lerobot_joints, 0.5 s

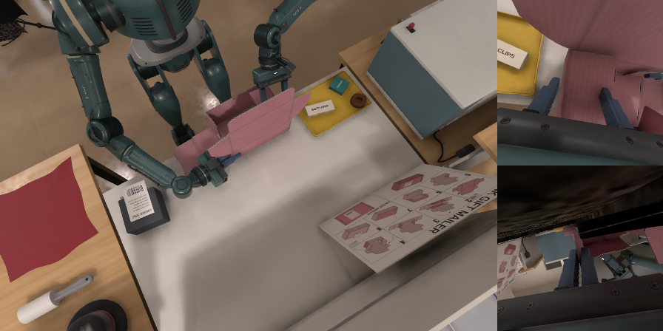R joints 48 21 -57 59 131 -68 86, 512 5 907, -14 97 -19, -99 -13 2, 6. L joints 77 63 -86 132 54 -70 73, 437 198 973, 51 -13 -85, -5 -99 13, 63. Torso joints 422. Base. Camera 845 -88 1826, -29 11 -95, 48 87 -4
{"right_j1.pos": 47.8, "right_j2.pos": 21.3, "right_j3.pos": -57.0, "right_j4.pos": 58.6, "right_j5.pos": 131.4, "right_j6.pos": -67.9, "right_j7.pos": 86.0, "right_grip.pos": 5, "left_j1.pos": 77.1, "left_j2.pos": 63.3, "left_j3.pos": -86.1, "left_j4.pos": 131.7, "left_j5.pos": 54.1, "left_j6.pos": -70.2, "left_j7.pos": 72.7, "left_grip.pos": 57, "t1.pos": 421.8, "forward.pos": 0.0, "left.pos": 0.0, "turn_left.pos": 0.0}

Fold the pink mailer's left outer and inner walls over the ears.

{"right_j1.pos": 48.0, "right_j2.pos": 20.9, "right_j3.pos": -57.4, "right_j4.pos": 57.8, "right_j5.pos": 131.1, "right_j6.pos": -68.8, "right_j7.pos": 85.9, "right_grip.pos": 29, "left_j1.pos": 73.9, "left_j2.pos": 63.3, "left_j3.pos": -86.4, "left_j4.pos": 125.1, "left_j5.pos": 54.9, "left_j6.pos": -60.5, "left_j7.pos": 67.2, "left_grip.pos": 64, "t1.pos": 421.4, "forward.pos": 0.0, "left.pos": 0.0, "turn_left.pos": 0.0}
